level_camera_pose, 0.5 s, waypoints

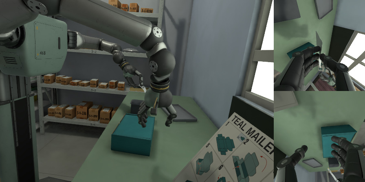R 89 244 579, 6 93 36, -98 0 18, 66, tips 0 -43 145, 23 41 146, 0 41 147, -23 41 146. L 33 197 1000, 63 63 -45, 64 -75 -16, 0, tips 0 9 144, 23 -6 146, 0 -6 146, -23 -6 145. Base. Camera 1218, 2 23 97, 100 -7 0
R522561395506593536402500518066t500500500i500500500m500500500r500500500 L508549500563563455564425484000t500500500i500500500m500500500r500500500 B500500500

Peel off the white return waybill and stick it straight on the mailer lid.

R522561395506593536402500518067 L510550469562564454561424477000t500499499m500502499
